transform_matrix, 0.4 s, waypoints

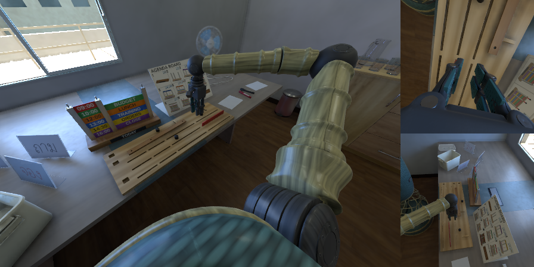R 638 -413 119, 0 1 -100, 99 10 0, 28. Camera 116 -50 545, 58 -43 -69, -59 -81 0
matrix: -0.102 0.995 0.000 0.638 0.995 0.102 0.011 -0.413 0.011 0.001 -1.000 0.119; gripper: 0.028

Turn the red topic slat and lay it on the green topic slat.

matrix: -0.119 0.993 -0.001 0.618 0.993 0.119 0.000 -0.498 0.001 -0.001 -1.000 0.081
